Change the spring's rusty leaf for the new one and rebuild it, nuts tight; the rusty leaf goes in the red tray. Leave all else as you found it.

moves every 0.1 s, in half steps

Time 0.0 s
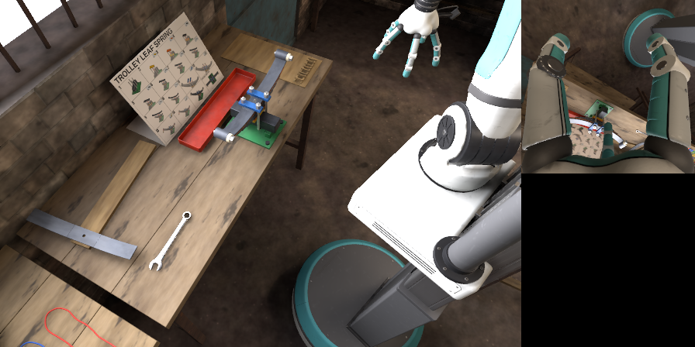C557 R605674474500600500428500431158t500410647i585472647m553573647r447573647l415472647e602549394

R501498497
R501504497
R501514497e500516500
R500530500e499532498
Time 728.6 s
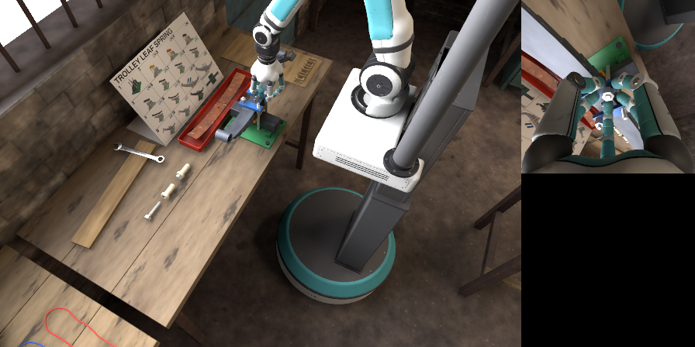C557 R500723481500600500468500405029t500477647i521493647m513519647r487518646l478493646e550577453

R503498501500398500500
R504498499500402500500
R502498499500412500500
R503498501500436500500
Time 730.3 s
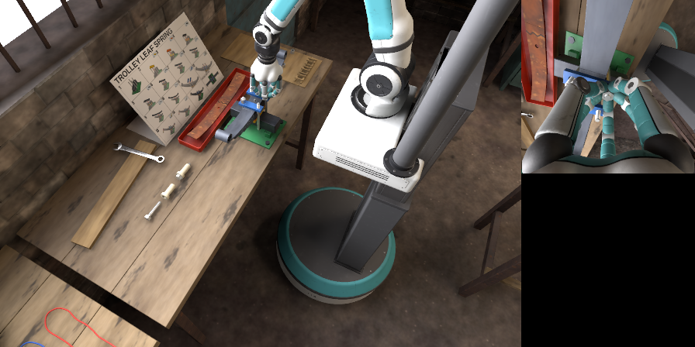C557 R500724481500600500542500409014t500486646i513495646m509511646r491514646l484495646e550576453

R503498501500584500500r503495497l507502496
R503498501500600500500t500506497i494502496m494493496r504493496l509503495
R503498501500602500500t500508496i491503495m492491494r505490495l512503494
R503498501500602500500t500509495i490504494m491490492r506489493l513504492
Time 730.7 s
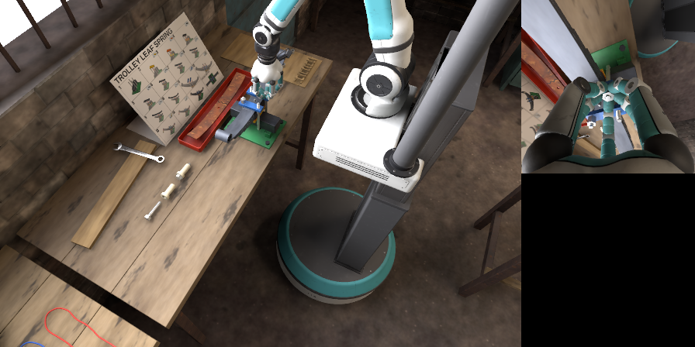C557 R500724481500600500469500405013t500487646i513496645m509511646r491514645l485495646e550577453

R503498501500604500500i489504494m491489492r506488493l514504492
R503496501500604500500
R503496501500602500500l512505492
R501498502501602502500
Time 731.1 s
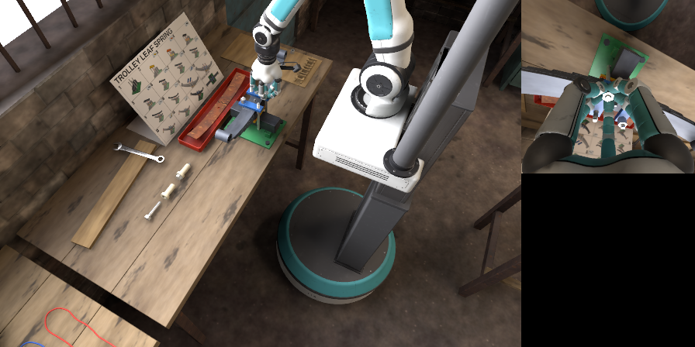C557 R500724481500600500411500455013t500487646i512496645m509511646r492514645l486495645e550577453

R501498502501604502500
R503496503500604500500
R501496504500602500500
R501498504500602500500
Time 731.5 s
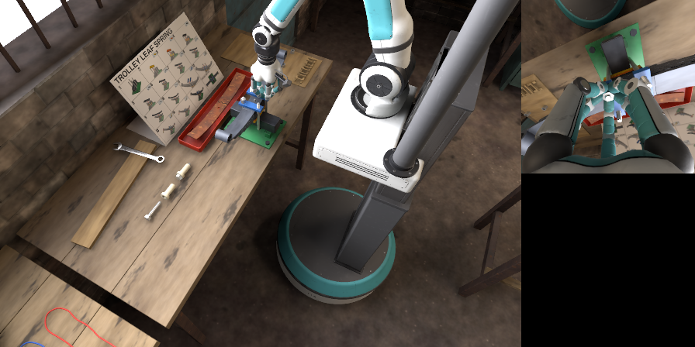C557 R500724481500600500405500531013t500487646i513495645m509511646r492514645l486495645e550577453

R503496503501604502500m489490492r504487493l511506493
R503496503501604502500
R503498503500604500500
R503496503500604500500
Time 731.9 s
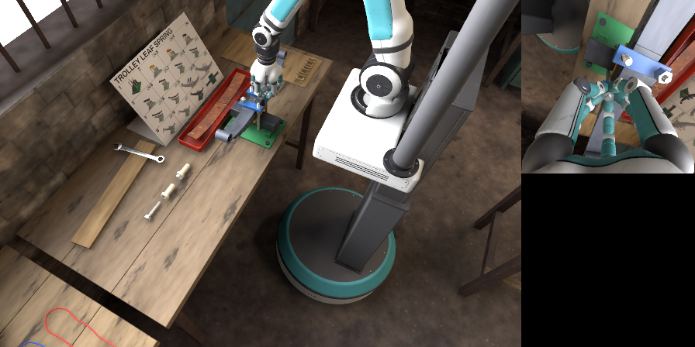C557 R500724481500600500456500590013t500486646i513495645m509511646r492513645l486495645e550577453

R503496503500602500500
R506498504500602500500
R505498502500604500500
R505496502500604500500
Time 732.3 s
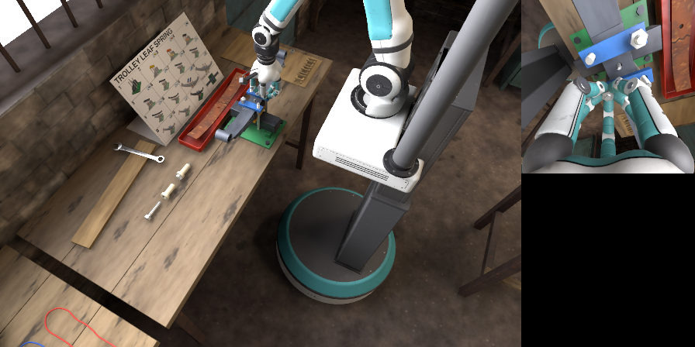C557 R500724481500600500532500595013t500486646i512495645m509510646r491513645l486495645e550577453

R505496502500602500500
R505498502500602500500
R505498502500604500500
R506496500500604500500
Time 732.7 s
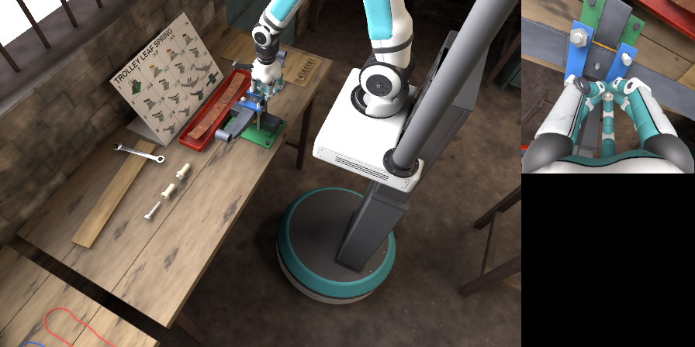C557 R500724481500600500590500544013t500486646i512495645m508510646r491513645l485494646e550577453

R506496500500602500500
R504498501500596500500
R504498501500588500500
R504496501500560500500i491505494m490491492r504487493l512507493
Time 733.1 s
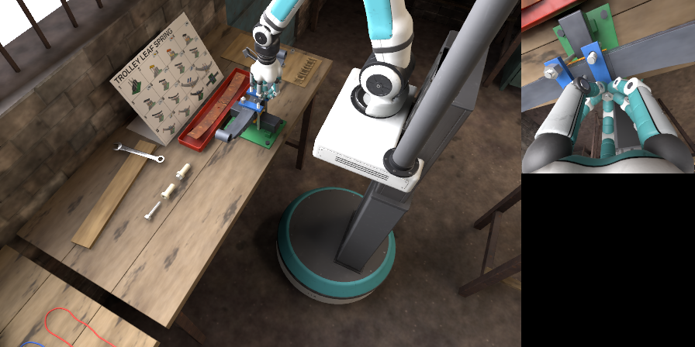C557 R500724481500600500597500477013t500486646i512495645m508511646r491513645l485494646e550577453

R504496501500526500500
hold
hold
R504498499500498500500t500507497i493503496m493494495r503491495l509505495
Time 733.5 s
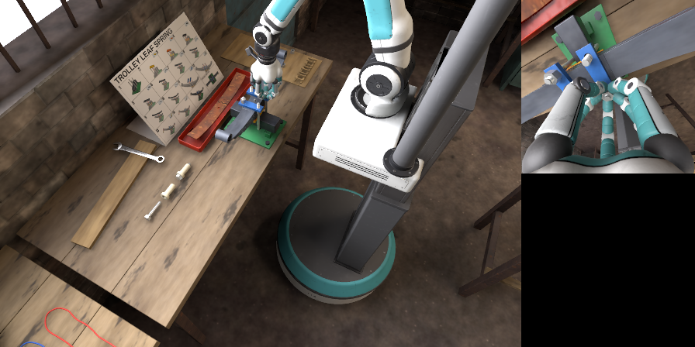C557 R500724481500600500596500471013t500486646i512496645m508511646r490512645l485494646e550577453

R504498499500496500500t500502499i498501499m498498499r501497499l503502499
R504496499500496500500t500499500i501500500m500501500r500501500l499500500
R504498499500496500500r500501500
R504498501500496500500t500499499m500501499r499501499l499500499
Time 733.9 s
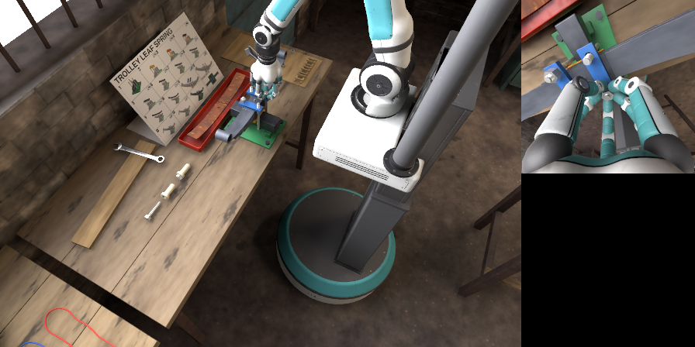C557 R500724481500600500596500473016t500484647i514495646m509512646r490514646l483494646e550577453

R503498501500488500500i501500499m500501499
R502498499500454500500t500497500i503499500m502503500r498503500l497499500
R502498499500416500500t500493500i507498500m504505501r496505501l494499500
R503498501500400500500t500492500i507498501m504505501r497504501
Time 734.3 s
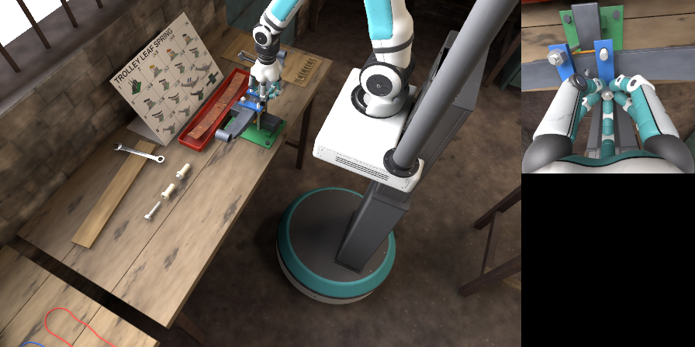C557 R500724481500600500599500517024t500479646i518494645m511515646r487517646l480493646e550577453

R503498501500398500500t500496500m503504501l497500500
R503498501500398500500
R502498499500396500500
R502500499500396500500m501501500
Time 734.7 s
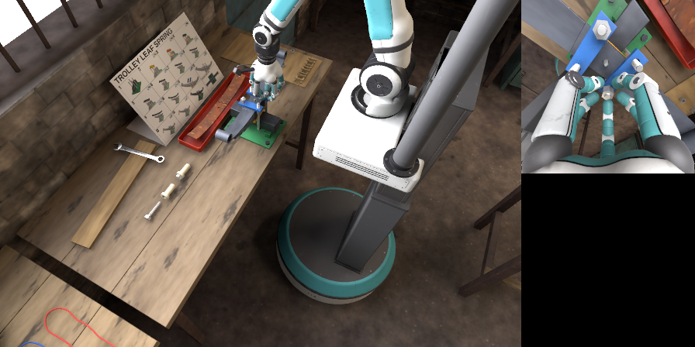C557 R500724481500600500557500582030t500477646i521493646m513518647r486518646l478493646e550577453

R503500501500396500500
R503498501500398500500
R503498501500398500500
R504498501500396500500
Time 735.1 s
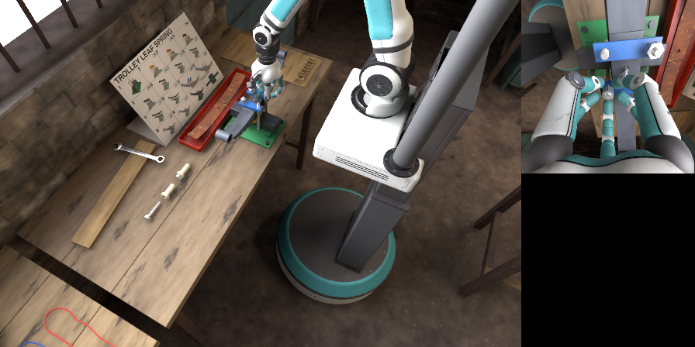C557 R500724481500600501482499598030t500477646i521493646m514519647r486518646l478493646e550577453

R504498501500396500500
R502498499500398500500
R502498499500398500500
R503500501500396500500
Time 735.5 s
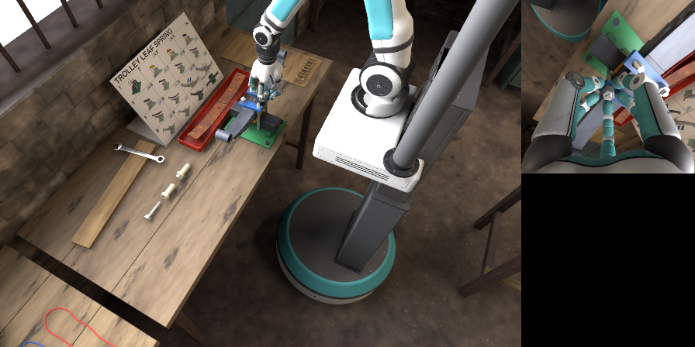C557 R500724481500600500418499557030t500477646i521493646m514519647r486518646l478493646e550576453

R503500501500396500500
R501498502500396500500
R503498501500396500500
R502498499500398500500
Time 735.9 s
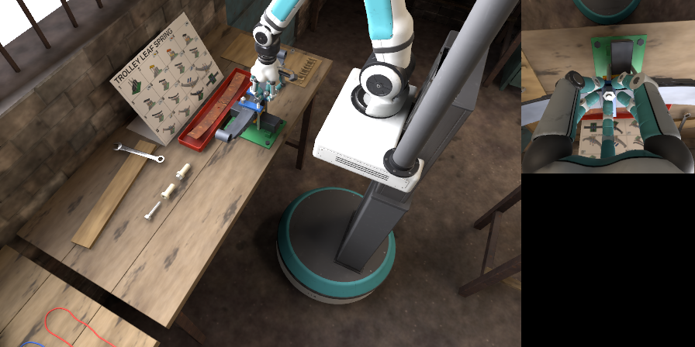C557 R500724481500600500402500481030t500477646i521493646m514519647r486518646l478493646e550577453

R502498499500398500500
R503498501500396500500
R503500501500396500500
R502500499500398500500
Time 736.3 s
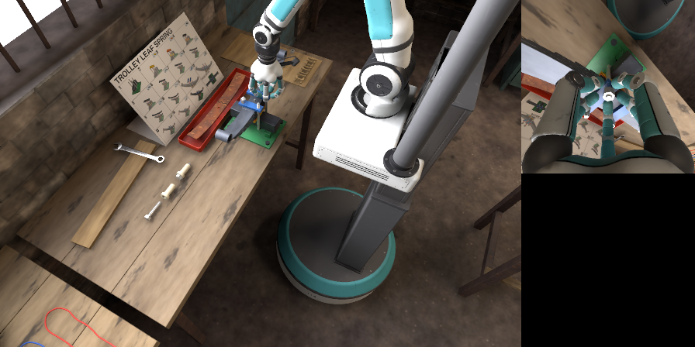C557 R500724481500600500444500417030t500477646i521493646m514519647r486518646l478493646e550577453

R502498499500398500500
R504498501500396500500
R504498501500396500500
R503498501501404502500
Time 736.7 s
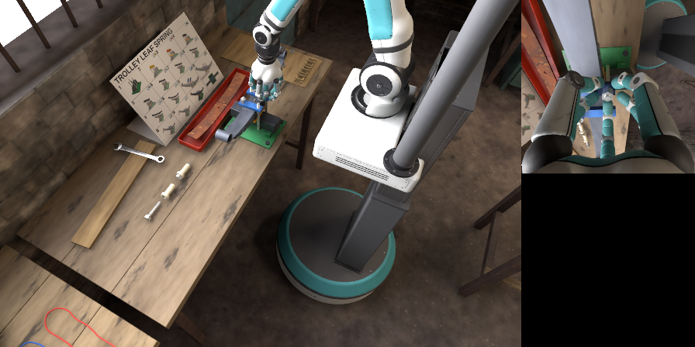C557 R500724481500600500519500402030t500477646i521493646m514519647r486518646l478493646e550577453

R502498499501414502500
R502498499500440500500
R503498501500474500500
hold
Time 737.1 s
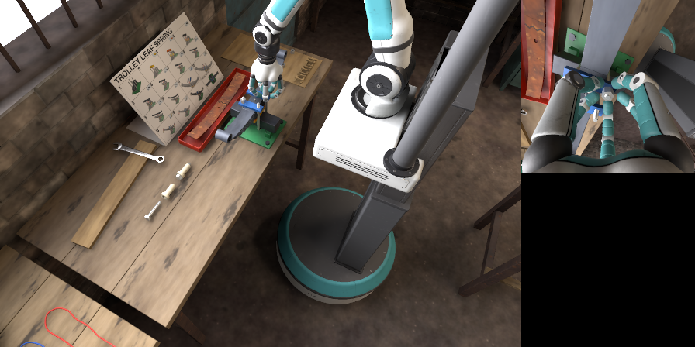C557 R500724481500600500552500415030t500477646i521493646m514519647r486518646l478493646e550577453

hold
Rr500501500l499500500
Rt500503500i497501500m498497500r502498500l502501500
R502500499500502500500t500504500i496501500m497496500r502497500l506502500
R502500499500504500500t500504500m497496500l509503500
R503498501t500504500i496501500m497496499r502497500l504501500
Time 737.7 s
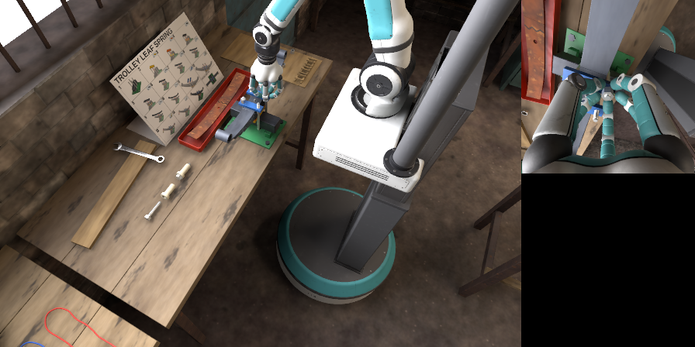C557 R500724481500600500551500414024t500480646i519494646m511516647r488516646l482494646e550577453

R503498501500502500500t500504500i496502500m497496500r502497500l504501500
R503498501500504500500t500504500i496502500r503497500l500499500
R503498501500504500500t500499500i499500500m500499500r501500500l501500500
R503498501500510500500t500502498i496501497m497496497r502497498l506502497
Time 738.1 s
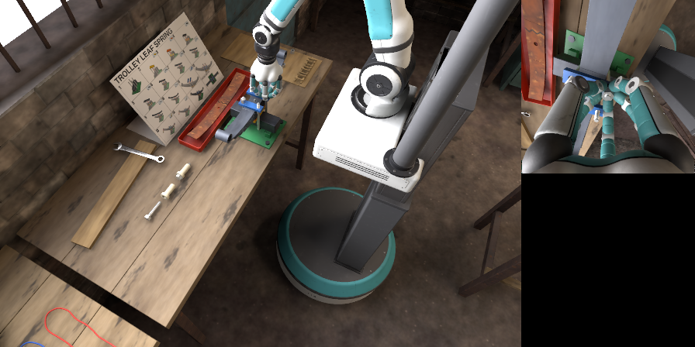C557 R500724481500600500549500413017t500483647i515495647m509513647r490514646l483495647e550577453

R502498499500546500500t500504497i493502496m496494495r504494496l509503495
R502498499500584500500t500506497i491503495m494492494r505492495l511503494
R503498501501600502500t500506497i491503495m493492494r505492495l512503493
R503498501501602502500t500507497i490504494r505491495l513503493
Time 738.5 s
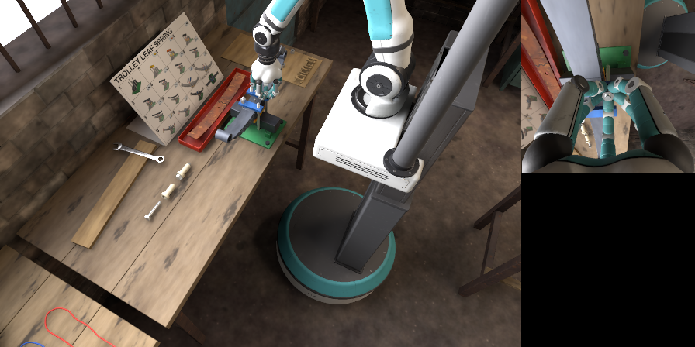C557 R500724481500600500498500400014t500485645i513495645m509511645r492513645l485496646e550577453

R503498501500602500500t500507496i489504493m492491493r506490493l515503492
R503498501500604500500t500507496
R503498501500604500500l514502492
R503496501500602500500m491491493r505490494
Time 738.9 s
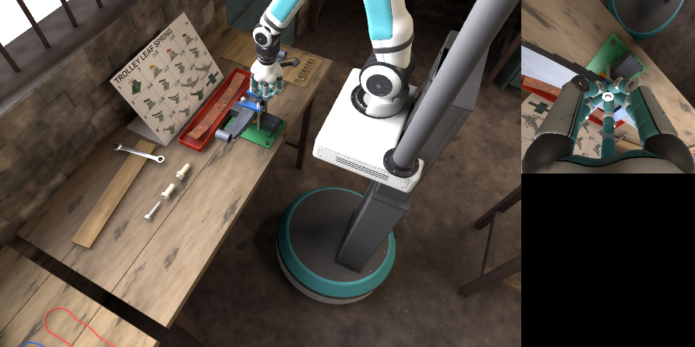C557 R500724481500600500427500431013t500486645i513496645m509511645r492513645l485496646e550577453

R503496501500602500500
R503496503500604500500
R503496503498604501500
R503496503501604502500
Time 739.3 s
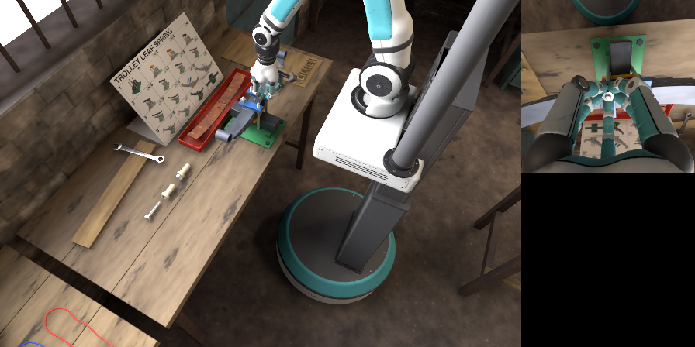C557 R500724481500600500400500503013t500485645i513496645m509511645r492513645l485496646e550577453

R503496503500602500500
R503496503500602500500
R503496503500604500500
R505496502501604502500i489505493m491492493r504490494l514501492
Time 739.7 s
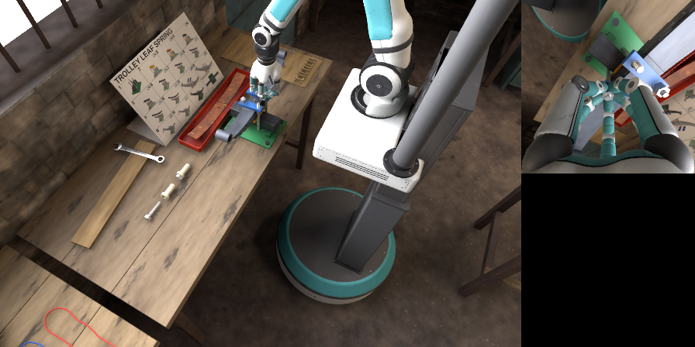C557 R500724481500600500431500573013t500485645i513495645m509511645r492512645l485496646e549577453

R505496502501604502500
R505496502500602500500
R505496502498602501500
R505496502500604500500
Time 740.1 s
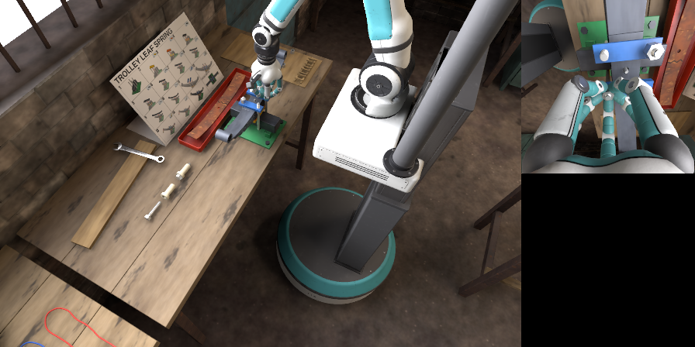C557 R500724481500600500503500600013t500485645i513495645m509511645r492512645l485496646e550577453

R505496502500604500500
R504496501500602500500
R504496501500604500500
R504496501500604500500
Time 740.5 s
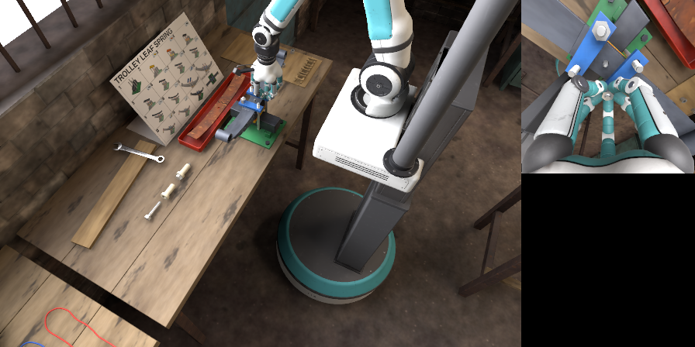C557 R500724481500600500573500568013t500485645i513495645m509511645r492512645l485496646e549577453

R504496501500602500500
R504496501500602500500
R504496501500598500500
R504496501500588500500
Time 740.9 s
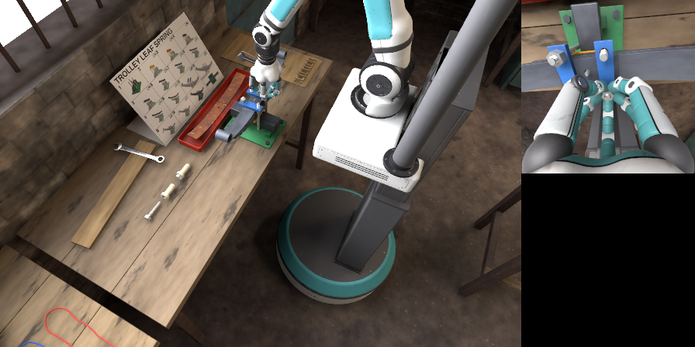C557 R500724481500600500600500498013t500485645i513495645m508511645r491512645l485495646e549577453

R504496501500560500500t500508496m491493494r504491495l515501492
R503494501500526500500
hold
hold
